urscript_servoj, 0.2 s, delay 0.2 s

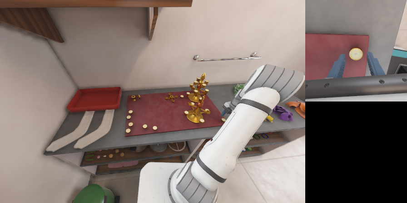R joints 43 39 95 0 46 32, 481 -387 61, 0 0 -100, -96 -27 0, 46. Torso joints 457. Base. Camera 5 152 691, 71 2 -70, 3 -100 0
servoj([0.7426, 0.6791, 1.6623, -0.0034, 0.8013, 0.5585])
rq_move(147)
set_torso([0.457])
set_base([0.000, 0.000, 0.0000])

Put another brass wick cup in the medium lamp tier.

servoj([0.7416, 0.7200, 1.6683, -0.0038, 0.7557, 0.5594])
